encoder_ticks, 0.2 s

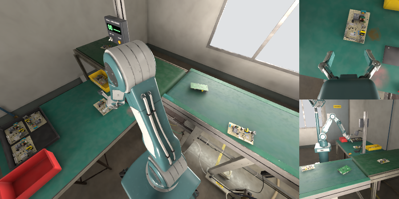R joints 3 23 129 123 18 37, 518 29 873, 60 23 -77, 37 -93 1, 70. Base. Camera 0 104 1478, 48 -42 -77, -65 -76 0
2078,2313,3517,3445,2252,2467,70,0,0,2048

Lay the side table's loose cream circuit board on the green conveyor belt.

2013,2399,3431,3620,2161,2413,70,0,0,2048
